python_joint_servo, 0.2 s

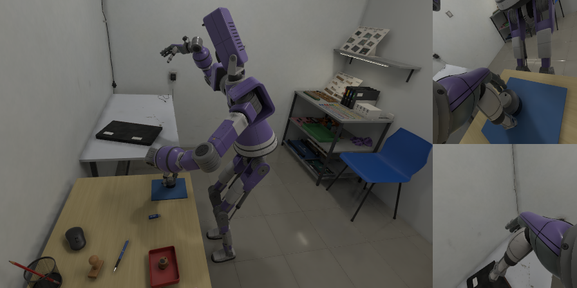R joints 21 73 53 133 51 -101 91, 391 -460 555, 74 8 -67, 31 -92 23, 96, tips 15 -12 123, 21 106 124, 4 106 125, -13 107 122. L joints 74 40 -81 83 102 -72 -95, 390 128 43, -1 1 -100, 62 79 1, 71, tips 15 -3 124, 24 -90 125, 6 -90 125, -10 -40 66. Torso joints 473. Base. Camera 432 1118 847, -23 -84 -50, -97 21 10
right.servo_j([0.358, 1.270, 0.929, 2.321, 0.886, -1.768, 1.584])
right.gripper.move(0.096)
right.move_thumb(0.015, -0.012, 0.123)
right.move_index(0.021, 0.106, 0.124)
right.move_middle(0.004, 0.106, 0.125)
right.move_ring(-0.013, 0.107, 0.122)
left.servo_j([1.283, 0.698, -1.411, 1.448, 1.778, -1.254, -1.663])
left.gripper.move(0.071)
left.move_thumb(0.015, -0.003, 0.124)
left.move_index(0.024, -0.090, 0.125)
left.move_middle(0.006, -0.090, 0.125)
left.move_ring(-0.010, -0.040, 0.066)
torso.move(0.473)
base.move(0.000, 0.000, 0.000)

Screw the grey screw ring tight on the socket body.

right.servo_j([0.359, 1.271, 0.929, 2.321, 0.885, -1.769, 1.585])
left.servo_j([1.196, 0.842, -1.371, 1.633, 1.693, -0.949, -1.246])
